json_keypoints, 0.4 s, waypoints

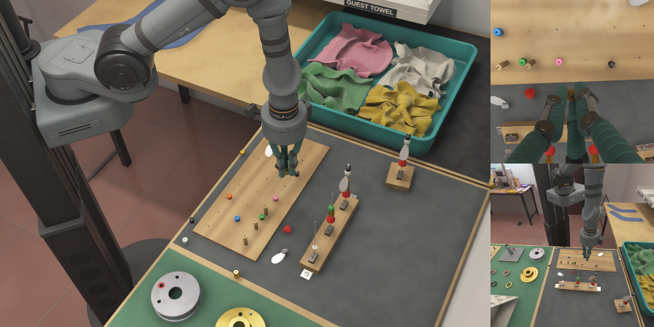R 460 -202 917, 0 0 -100, 16 99 0, 12. Base. Camera 185 -996 1908, 14 64 -75, 95 -31 -9
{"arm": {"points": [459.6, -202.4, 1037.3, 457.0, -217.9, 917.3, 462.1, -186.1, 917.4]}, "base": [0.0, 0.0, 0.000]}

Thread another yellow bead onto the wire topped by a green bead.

{"arm": {"points": [500.9, -302.5, 1103.1, 498.7, -315.9, 983.1, 503.0, -288.9, 983.1]}, "base": [0.1, 0.0, 0.000]}
